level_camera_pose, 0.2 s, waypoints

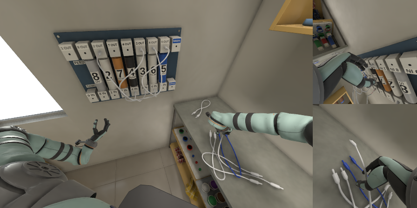R 387 560 353, 0 100 8, 100 -1 7, 14, tips 13 21 104, 13 58 105, 5 37 62. L -334 485 399, 6 -78 63, -64 -51 -57, 37, tips 13 -15 105, 18 -64 105, 3 -64 106. Base. Head 20 40. Camera 1503, -1 66 75, 100 1 0
R597640338500600508600499507014t500500500i500500500m500500500 L417621350506422563436449443037t500500500i500500500m500500500 B500500500 E500500

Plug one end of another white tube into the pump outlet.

R608640345501599516600499500014i500499500 Li500499500
